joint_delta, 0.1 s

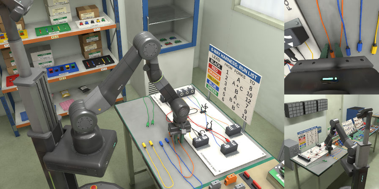R joints -31 54 94 0 31 -81, 494 184 16, 0 0 -100, -92 -39 0, 20. Torso joints 503. Base. Camera 559 -887 1054, -19 80 -56, 98 21 -4

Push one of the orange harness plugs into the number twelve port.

R501500500499500500500 B500500500
